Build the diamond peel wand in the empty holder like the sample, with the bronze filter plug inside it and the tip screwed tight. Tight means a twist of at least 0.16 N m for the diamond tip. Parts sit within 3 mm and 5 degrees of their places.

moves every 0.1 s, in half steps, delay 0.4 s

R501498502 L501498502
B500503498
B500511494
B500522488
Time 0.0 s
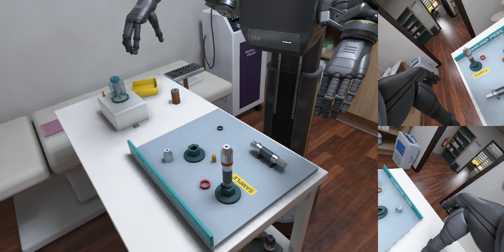C535 R466557430500600500435500424081t513490603i518589604m503590605r489590602l476588586e469514523 L563575367500600500565500576081t513510603i518411604m503411605r489410602l476412586e653526401

R506498499 B501533483
B501543478
L507502496 B502550474
B502555471
B502558469
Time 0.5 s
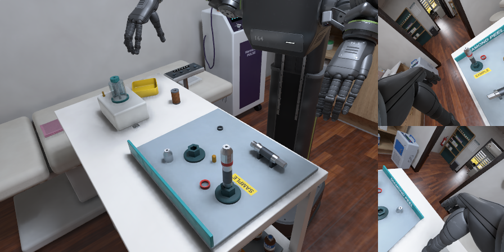C535 R469557429501600500432500426081t513490603i518589604m503590605r489590602l476588586e476513521 L564575363500600500568500574081t513510603i518411604m503411605r489410602l476412586e656526393

B502558469
B502557470
R501500502 B502554471
B502548474
B502540478
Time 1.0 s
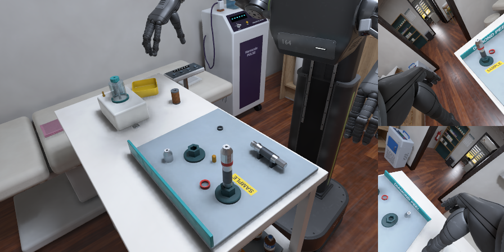C535 R483557420500600500424500434081t513490603i518589604m503590605r489590602l476588586e500514512 L571575344500600500575500566081t513510603i518411604m503411605r489410602l476412586e664526365

B501531483
B500521489
B500510495
hold
hold
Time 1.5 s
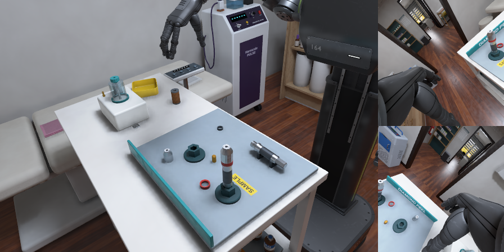C535 R494557412500600500419500442081t513490603i518589604m503590605r489590602l476588586e518514503 L574575328500600501581500558081t513510603i518411604m503411605r489410602l476412586e668525341

hold
hold
hold
hold
hold
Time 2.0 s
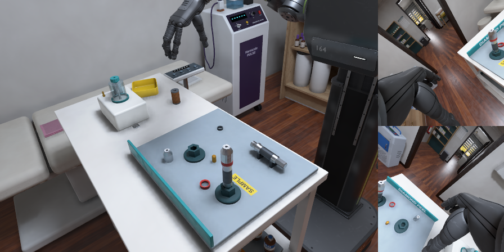C535 R494558412500600500418500442081t513490603i518589604m503590605r489590602l476588586e520514502 L573575328500600500582500558081t513510603i518411604m503411605r489410602l476412586e669526339

hold
hold
Rr500497501
Ri501500500m501500500r500480499l501490505
Ri502500500r501451484l504464503
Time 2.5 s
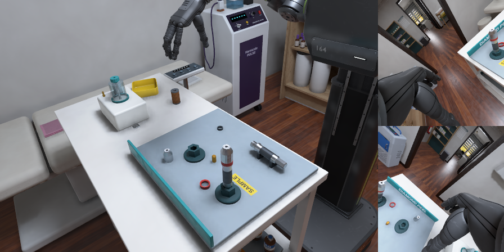C535 R494557412500600500418500442081t513490603i518589604m503590605r489590602l476588586e520514501 L574575327500600500582500558081t513510603i518411604m503411605r489410602l476412586e669526339

Rm502500500r502450462l506447484
Rr502469458l505459461
Rr501491473l502483463
Rl501498482
Rl500501494
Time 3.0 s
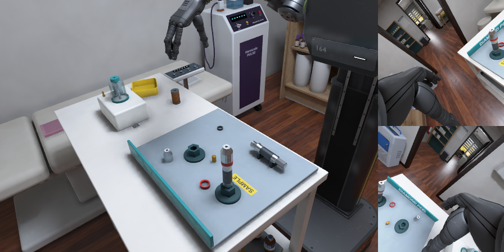C535 R494557412500600500418500442081t513490603i519589604m504590605r490542586l480550588e520514501 L574575327500600500582500558081t513510603i518411604m503411605r489410602l476412586e669526339

R507504500t500503501i500493501m500496500r500501496
R520520495497500499500t500509501i500488501m500491500
R539542487492500498500t500511501i500486500m500488500l500500499
R557566478488500495500t500512500i500489500m500488500
R572582472485500495500t500511500i500495500m500488500
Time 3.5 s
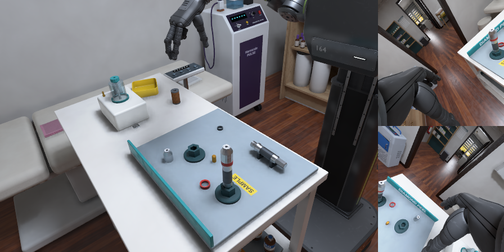C535 R494558412500600500418500442081t513490603i520587605m505589605r491533558l482533551e520514501 L574575327500600500582500558081t513510603i518411604m503411605r489410602l476412586e669526339

R580594467484498493500t500505500i500496500m500495500e485518471
R585598466484498493500t500505500m500496500
R586600465484498493500t500508500i500496500
R587600467482498492500t499500500i500499500m500499500
R589600466482498492500t499500500m500499500
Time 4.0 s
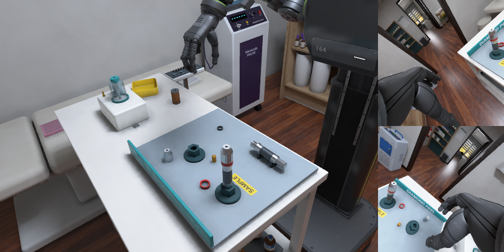C535 R505570406502600493418498443052t513506605i520571605m505571605r491534556l482533550e518516499 L574575327500600500582500558081t513510603i518411604m503411605r489410602l476412586e669526339

R589600466482498492500t500499500e480548431
R588600464482500492500e483556420
R586600465482500492500e484566419
R581598468482500492500
R570592473484498493500
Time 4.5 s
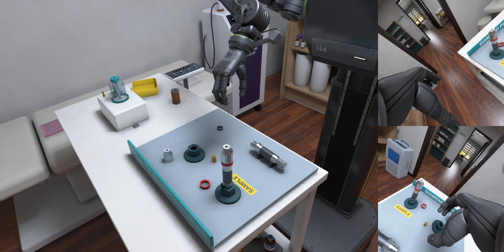C535 R523591398507598482419495442047t512509605i520569605m505570605r491534556l482533550e514523488 L574575327500600500582500558081t513510603i518411604m503411605r489410602l476412586e669526339

R550580482487498494500
R530562492491500496500
R513538499494500497500e496536486
hold
R502506503
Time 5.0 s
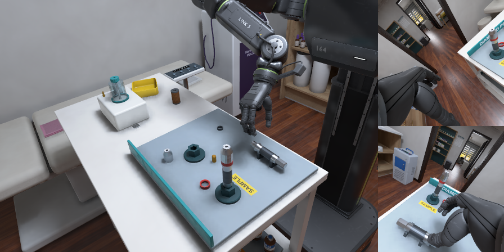C535 R538610391511595471419492442047t512510605i520569605m505570605r491534556l482533550e511538473 L574575327500600500582500558081t513510603i518411604m503411605r489410602l476412586e669526339

hold
hold
hold
hold
hold
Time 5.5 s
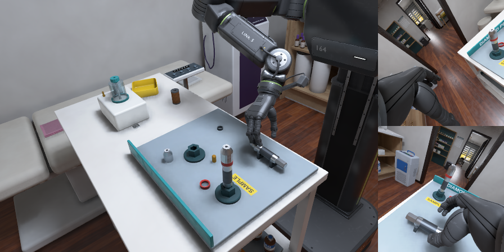C535 R539615391513594469418492443047t512510605i520569605m505570605r491534556l482533550e511543471 L574575327500600500582500558081t513510603i518411604m503411605r489410602l476412586e669526339

R499498505
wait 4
R502516496t500504500i500496500m500496500
R505534488t500509500i500491500m500490500
R507548484t500512500i500488500m500488500
R507550484t500511500i500488500m500488500e504538472
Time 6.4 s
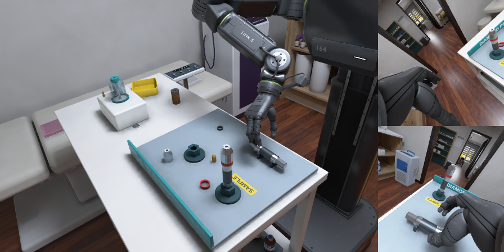C535 R539615391513594469418492443047t512510605i520569605m505570605r491534556l482533550e511542471 L574575327500600500582500558081t513510603i518411604m503411605r489410602l476412586e669526339

R505540488t500509500i500495500m500494500e505526476
R505530492498498501500t500504500i500495500m500495500
Rt500499500i500499500m500498499
R503510501t501508498i500495499m500494498r500500499l500500499
R501504502500500500500t502517494i499490497m499491496r500500497l501500498
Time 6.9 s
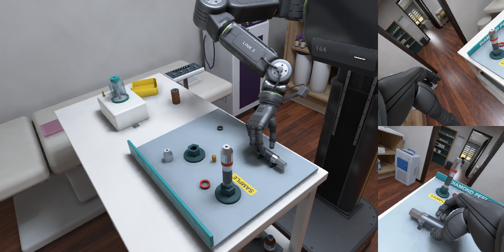C535 R540624388513594469418492443020t513523605i520555605m505556606r491534556l482533550e511549467 L574575327500600500582500558081t513510603i518411604m503411605r489410602l476412586e669526339

Rt502522492i498487496m499489496
Rl501500498
Rt502518494m500491497r500500498l501500498
R501496502t501514495i499489497m500492497r500500498
R501494502r500500498l500500498
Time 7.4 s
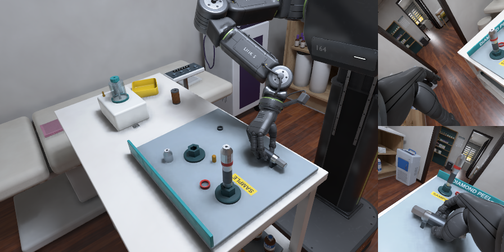C535 R540626387512594469419491442017t513525604i520555606m505554605r491534553l482533548e511550466 L574575327500600500582500558081t513510603i518411604m503411605r489410602l476412586e669525338

R502494503r500500498l500500498
R502492503t502516495r500500498
R502490503t502519494i498489497m500491497r500500498l500501498
R502490503t502521493i498487496m500490496r500501498
Rt503522492
R502492503r500501499l500501499
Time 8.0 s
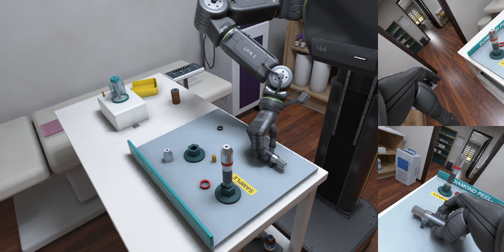C535 R540625387512594469419491442018t512524604i520555606m505554605r492534550l482533545e511550466 L574575327500600500582500558081t513510603i518411604m503411605r489410602l476412586e669526339

Rt503521493r500501499
hold
Rt503519493i498488496m499491496r500501499
Rt502518494i498489496
Rt502516495i499490497m499492497
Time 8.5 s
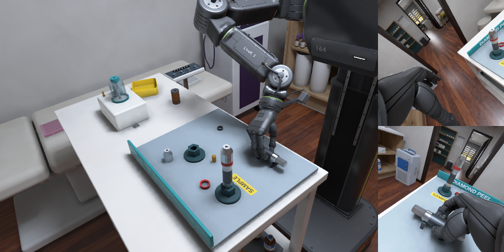C535 R540625387512594469419491442017t512524604i520554606m506554606r492535548l482535543e511550466 L574575327500600500582500558081t513510603i518411604m503411605r489410602l476412586e669526339

hold
Rt503517495
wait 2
R500492504491500493500t503515495m500493497
R500492507481500488500
R498490508473500481500t502514496i499491497
R499490510472500480500
R498490508479500484500t503516495
R500492507e494508525
Re498496508
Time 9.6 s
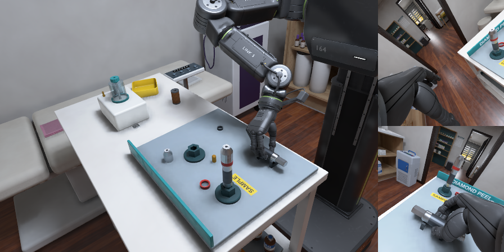C535 R540625387516592463418491443018t512524605i520554606m505554606r492536547l482535543e510553470 L574575327500600500582500558081t513510603i518411604m503411605r489410602l476412586e669526339

hold
hold
hold
R500492507490500494500t504517494i498490497m500492496
R498490508478500487500
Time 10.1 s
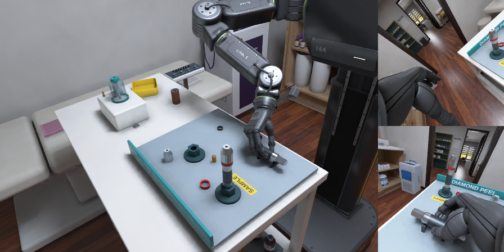C535 R540624388523586454418492444018t512523605i520554605m505554606r492536547l482535543e509556475 L574575327500600500582500558081t513510603i518411604m503411605r489410602l476412586e669526339

R497490511473500481500e494552564
R495492512473500481500t503518494i499493498m500490496e497562569
R496500509480500486500t500515495m499487495
Rm499490496
Rt498509497i500498499m499490496
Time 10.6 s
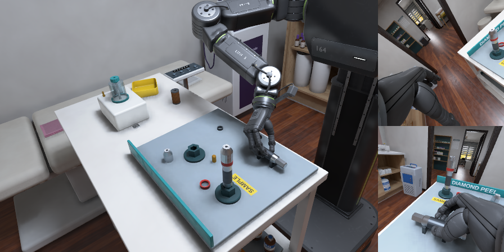C535 R540623388528580446417492445009t515529603i519547603m505554605r492536547l482535543e508560481 L574575327500600500582500558081t513510603i518411604m503411605r489410602l476412586e669526339

Rt497506498i500499500m500491497
Rt497502500i500500501m500493498
Rt497499500i500502501m500494498
R500492504t496497501i501503501m499496499r500500501
R502468503t496496502m499497499r500500502l500500501
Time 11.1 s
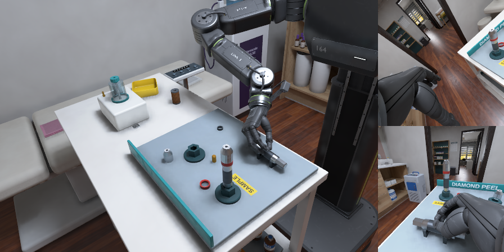C535 R540622388532573440417491445001t517535602i519545603m506552605r492536547l482535543e508566487 L574575327500600500582500558081t513510603i518411604m503411605r489410602l476412586e669526339

R502434503505496509500t497495502r500499503l500499502e495442496
R503404501511490523500t499494502i500504501m500502500r500498507l501498507e497404483 Le497500499
R501394502519484540500e503374473
R498412501521484543500
R497446502t500499500l500500501
R498474504507494517500r500500501
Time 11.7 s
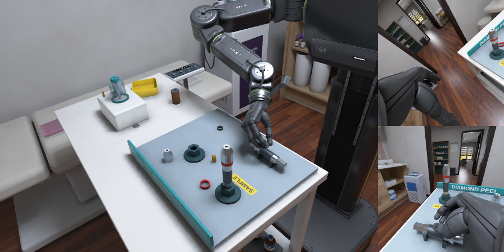C535 R540613388530575442418489443007t513529604i520549605m505550605r492534551l482533546e507559487 L574575327500600500582500558081t513510603i518411604m503411605r489410602l476412586e669526339

hold
hold
hold
R503514505508504502500t500499500i500501500m500501500
R505530509518510503500t500494500i500507500m500506500
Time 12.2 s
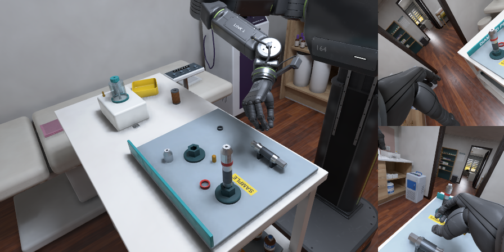C535 R539603389519585451426480436013t513527605i520552605m505552605r492534555l482533550e508544484 L574575327500600500582500558081t513510603i518411604m503411605r489410602l476412586e669526338

R503546510527514503500t500488500i500512500m500512500
R503556510533518504500t500484500i500515500m500515500e514494436
R504552507531516505500t500488500
R505542504526514505500
R502526503
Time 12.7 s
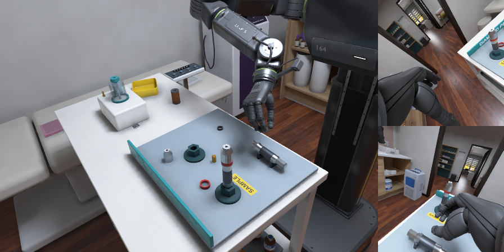C535 R539606390516589457423483438024t513521605i520558605m505558605r492534555l482533550e509544480 L574575327500600500582500558081t513510603i518411604m503411605r489410602l476412586e669526338

hold
hold
hold
hold
hold
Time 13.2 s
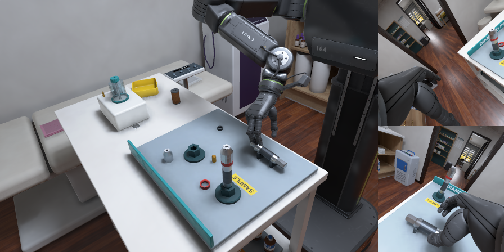C535 R539615390510595471419491443046t513509605i520568605m505569605r492534556l482533550e511543470 L574575327500600500582500558081t513510603i518411604m503411605r489410602l476412586e669526338

hold
R504518495t500505500i500497500m500497500
R507536491t500510500i500492500m500492500
R508548486t500513500i500488500m500488500e504536472
R506550487t500512500i500488500m500488500e506532471
R506542490t500503499i500498499m500499499e506528475
R503530494t501510497i500495498m500496498r500500499l500500499e504520484
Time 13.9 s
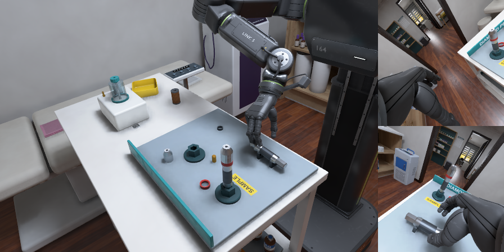C535 R539616390510595471419491443043t513512605i520567605m505567605r492534556l482533550e511545469 L574575327500600500582500558081t513510603i518411604m503411605r489410602l476412586e669526338

R503518498t500499500i500498500m500499500r499500500l500501500e502518492
Rt500508498i500495499m500495499r500500499l500500499
Rt501516495i499491498m500492498r500500498l500500498
Rt502522492i498489496m500490496
Ri498489497r500500498l501500498
